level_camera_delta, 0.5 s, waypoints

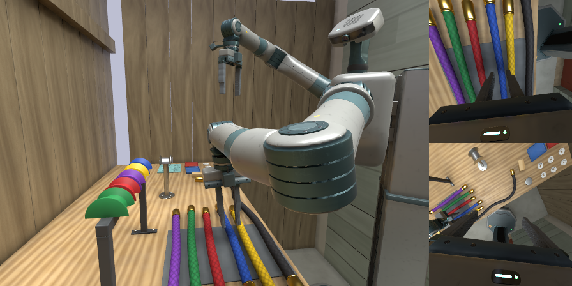R 69 -67 981, 0 100 0, 53 0 84, 128. L 48 329 603, 11 99 1, 98 -11 15, 33. Camera 1200, 0 16 99, 100 -1 0

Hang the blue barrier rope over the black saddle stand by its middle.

R500500500500500500500 L505549501501500501500
